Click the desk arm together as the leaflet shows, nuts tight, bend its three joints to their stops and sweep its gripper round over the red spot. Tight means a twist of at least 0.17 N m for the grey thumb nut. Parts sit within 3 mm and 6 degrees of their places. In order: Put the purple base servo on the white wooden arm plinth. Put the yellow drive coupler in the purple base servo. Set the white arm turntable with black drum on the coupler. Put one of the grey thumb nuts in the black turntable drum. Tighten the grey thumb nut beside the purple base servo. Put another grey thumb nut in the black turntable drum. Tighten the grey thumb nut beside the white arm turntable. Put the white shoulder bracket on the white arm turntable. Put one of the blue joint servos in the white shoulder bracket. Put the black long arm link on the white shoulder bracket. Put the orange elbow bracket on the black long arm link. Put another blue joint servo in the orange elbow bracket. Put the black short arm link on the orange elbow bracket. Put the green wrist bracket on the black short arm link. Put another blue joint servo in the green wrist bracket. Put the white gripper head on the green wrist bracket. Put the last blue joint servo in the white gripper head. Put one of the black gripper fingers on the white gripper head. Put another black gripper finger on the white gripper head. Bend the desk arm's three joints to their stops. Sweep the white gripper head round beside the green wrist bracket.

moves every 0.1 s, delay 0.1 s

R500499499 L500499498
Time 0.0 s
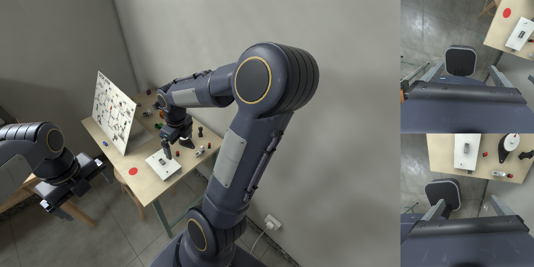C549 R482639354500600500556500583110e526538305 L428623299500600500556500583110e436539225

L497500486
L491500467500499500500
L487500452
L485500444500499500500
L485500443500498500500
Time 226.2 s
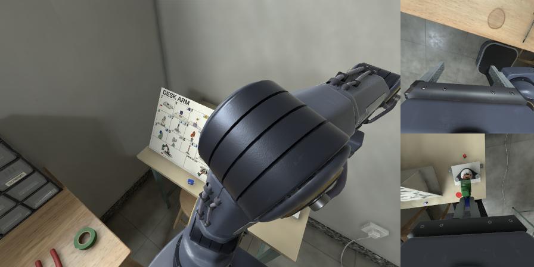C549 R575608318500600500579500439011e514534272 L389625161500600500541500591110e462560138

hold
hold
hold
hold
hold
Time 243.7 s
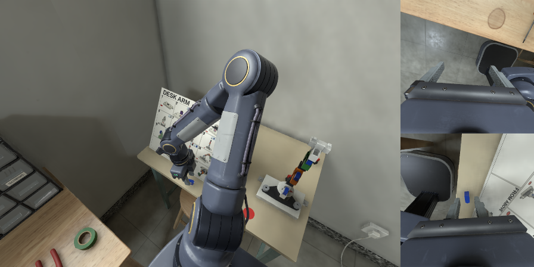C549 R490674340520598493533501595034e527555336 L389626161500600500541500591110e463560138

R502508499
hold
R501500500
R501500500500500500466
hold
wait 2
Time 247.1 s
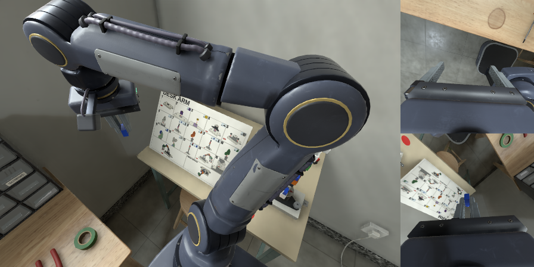C549 R454580324495598521404501472011e532537291 L389626161500600500541500591110e463560138

hold
R500500501
hold
B499501499
B494504490
B484512473
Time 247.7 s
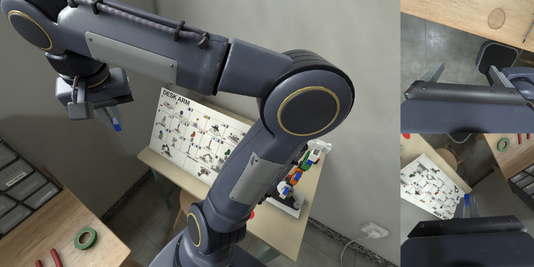C549 R453577323494598520406501467011e531537295 L389626161500600500541500591110e463560138

B474520455
R502498496500500501500 B467526443
B466527440
B469524446
B474519456
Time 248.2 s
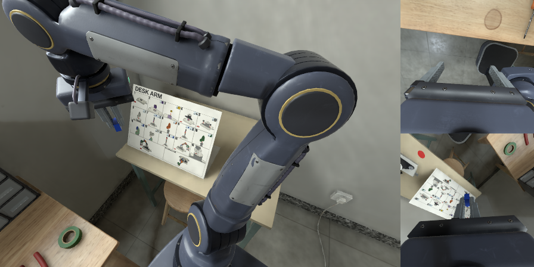C549 R453577323493598520406500467011e531537295 L389626162500600500541500591110e462560138

B485511474
B494504487
B499500489
B499497480
B498496468
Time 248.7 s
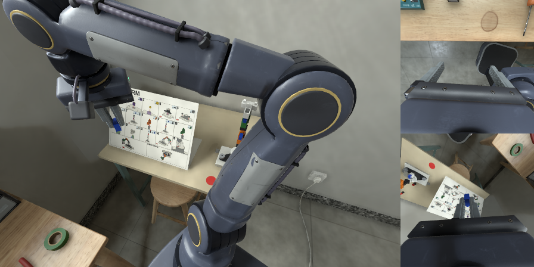C549 R453577323493598520406500467011e531537295 L389626162500600500541500591110e463560138

B496494456
B496493446
B495492439
B495492432
B494491427
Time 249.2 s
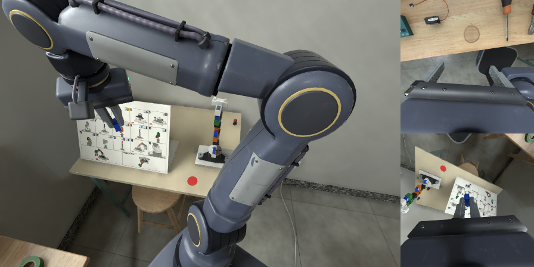C549 R453577323493598520406500467011e531537295 L389626161500600500541500591110e463560138

B494491422
B494490420
B494491421
B494491424
B494491430
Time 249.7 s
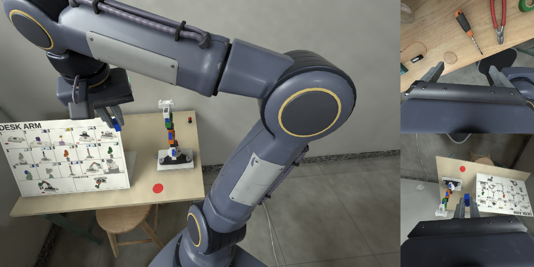C549 R453577323493598520406500467011e531537295 L389626161500600500541500591110e463560138

B494492434
B495493443
B497494453
B498495462
B498497474
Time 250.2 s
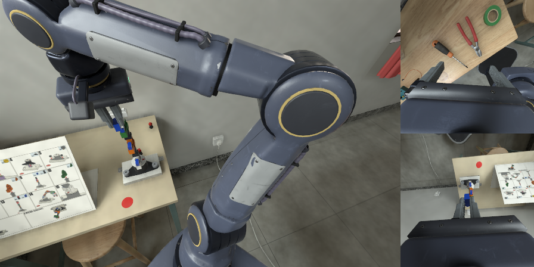C549 R453577323493598520406500467011e531537295 L389626161500600500541500591110e463560138

B499499487
hold
hold
hold
hold
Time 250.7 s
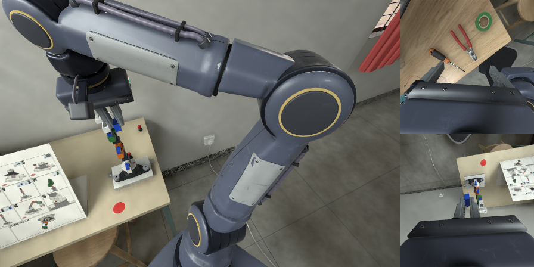C549 R453577323493598520406500467011e531537295 L389626161500600500541500591110e463560138

R490503509
R478506518
R469509525
R467510526
R468512525
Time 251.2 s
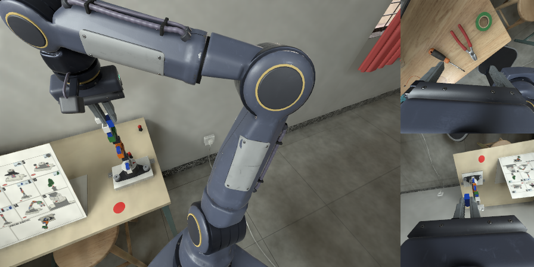C549 R445579330494598520406500467011e524539310 L389626161500600500541500591110e463560138

R473514521
R483516513
R492516507
R499510502500499500500
hold
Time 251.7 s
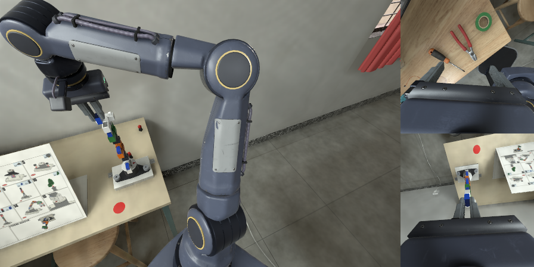C549 R432587339493598520406500467011e513545325 L389626161500600500541500591110e463560138

hold
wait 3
R502499500
hold
hold
hold
